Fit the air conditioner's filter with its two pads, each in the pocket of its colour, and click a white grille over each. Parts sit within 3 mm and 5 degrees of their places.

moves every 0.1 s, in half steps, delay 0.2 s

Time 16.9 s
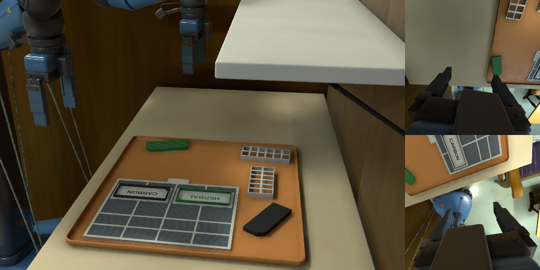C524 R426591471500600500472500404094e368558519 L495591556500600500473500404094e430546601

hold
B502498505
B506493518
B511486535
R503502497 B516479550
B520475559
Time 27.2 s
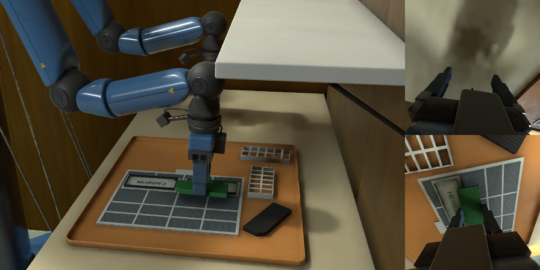C524 R500631464496600494487493401043e428586495 L508626582500600500507500400094e432581602

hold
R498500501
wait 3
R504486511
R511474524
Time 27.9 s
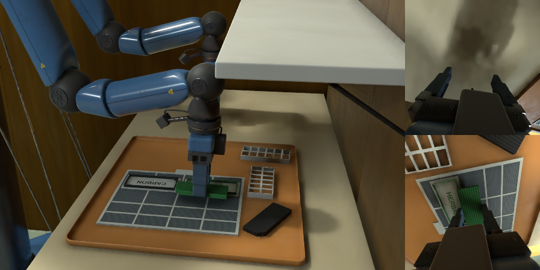C524 R500631464496600493487493401043e428586495 L508626582500600500507500400094e432581602

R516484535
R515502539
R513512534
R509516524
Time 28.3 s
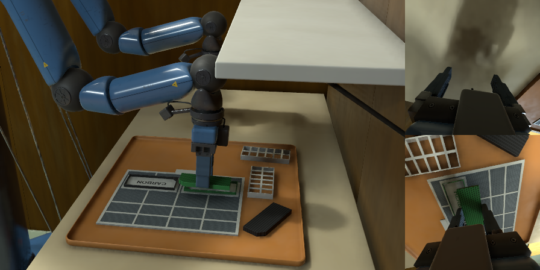C524 R502628468496600493487493401043e429586496 L508626582500600500507500400094e432581602

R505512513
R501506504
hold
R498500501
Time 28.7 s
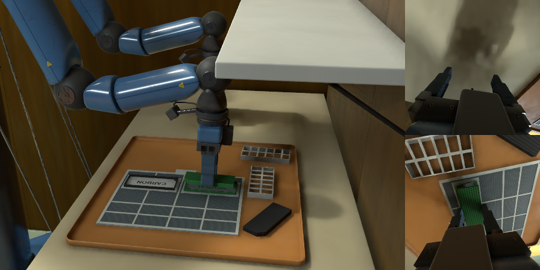C524 R504631474496600493487493401043e430586497 L508626582500600500507500400094e432581602

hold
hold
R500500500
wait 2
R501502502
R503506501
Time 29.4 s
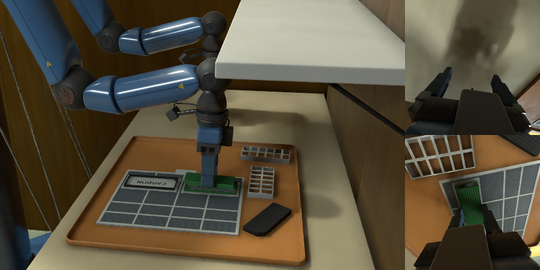C524 R504631474496600493487493401043e430586497 L508626582500600500507500400094e432581602

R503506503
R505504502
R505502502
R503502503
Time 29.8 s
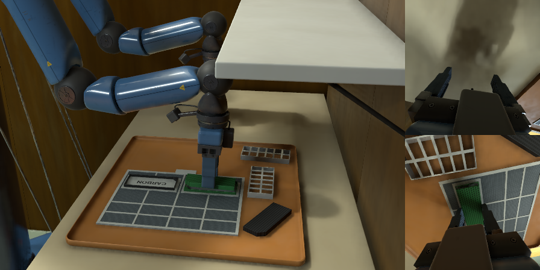C524 R505632474496600493487493401043e430586498 L508626582500600500507500400094e432581602

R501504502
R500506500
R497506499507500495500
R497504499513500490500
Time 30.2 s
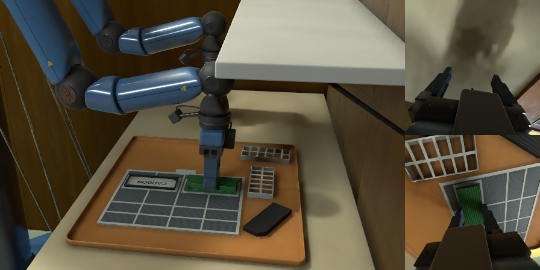C524 R505633475496600493487493401043e431585498 L508626582500600500507500400094e432581602

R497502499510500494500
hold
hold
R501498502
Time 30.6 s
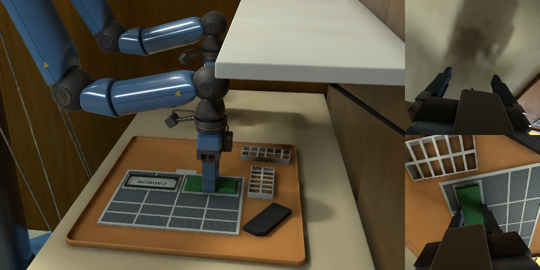C524 R505634474500600500486500401043e429586497 L508626582500600500507500400094e432581602

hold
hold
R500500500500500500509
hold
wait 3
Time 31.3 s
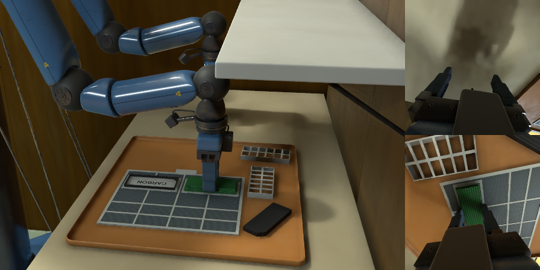C524 R505634475500600500486500401043e429586497 L508626582500600500507500400094e432581602

hold
R499490498
R499476498
R503470497500508500500
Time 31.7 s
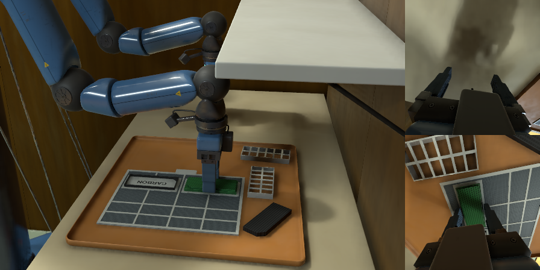C524 R505634475500600500486500401052e429586497 L508626582500600500507500400094e432581602

R510472492500522500500
R521478481500542500504
R530488473500560500500
R536496467500572500500
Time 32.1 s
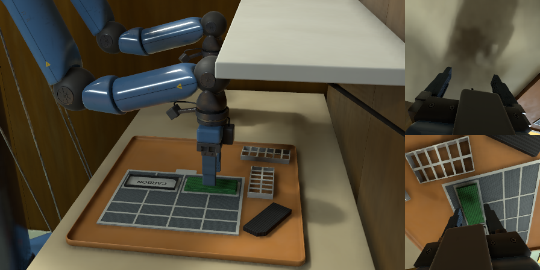C524 R506629474500600500479500402052e431585496 L508626582500600500507500400094e432581602

R537500462500580500500
R540498459500586500500
R539498457500586500500
R538498455499586498500
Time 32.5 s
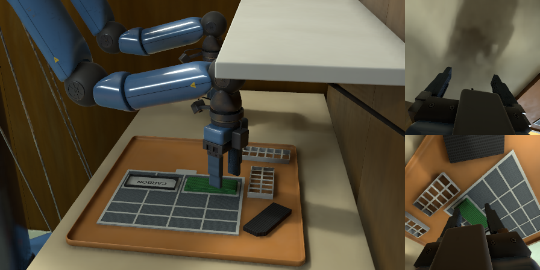C524 R514627466500600500432500426056e439581492 L508626582500600500507500400094e432581602

R537500456499586498500
R537500456500586500500
R536504454500586500500
R534504455499582498500
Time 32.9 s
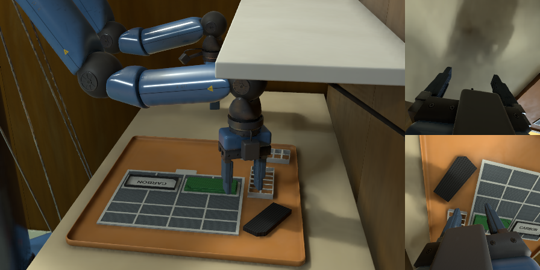C524 R522627457500600500401500484056e448574486 L508626582500600500507500400094e432581602

R529502459499572498500
R524500467499558498500
R517498476500544500500
R509498486500528500500
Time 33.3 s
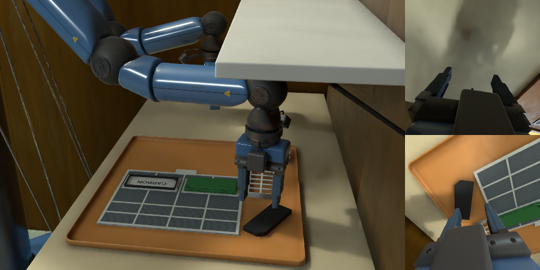C524 R530628447500600500410500544056e457564479 L508626582500600500507500400094e432581602

R506498493499512498500
R501500497500504500500
hold
R500498500
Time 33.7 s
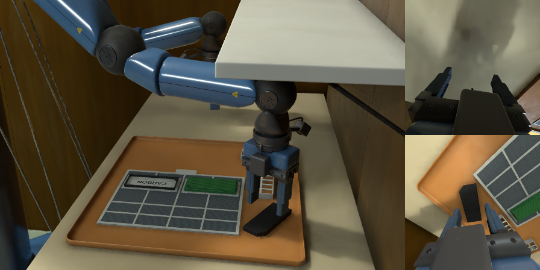C524 R532628443500600500423500563056e460559476 L508626582500600500507500400094e432581602

hold
hold
hold
R501516497
R502532493
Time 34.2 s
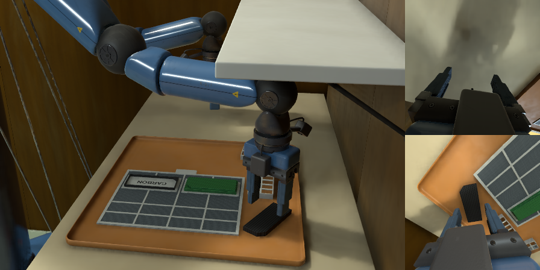C524 R532628443500600500423500564056e461558476 L508626582500600500507500400094e432581602

R500532494
R499524498497500499500
R500512500
R500506500500500500500
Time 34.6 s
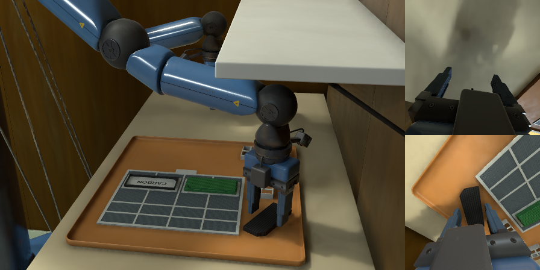C524 R533634442500600500423500564056e463555475 L508626582500600500507500400094e432581602

hold
hold
hold
R498500501500500500485
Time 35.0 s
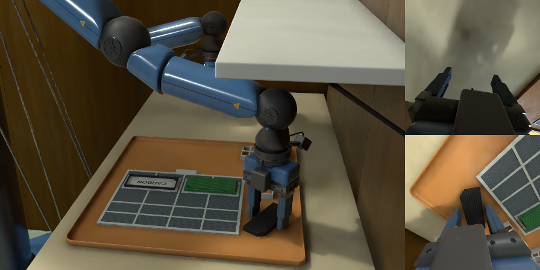C524 R533635442500600500423500564056e463554475 L508626582500600500507500400094e432581602

hold
hold
hold
hold
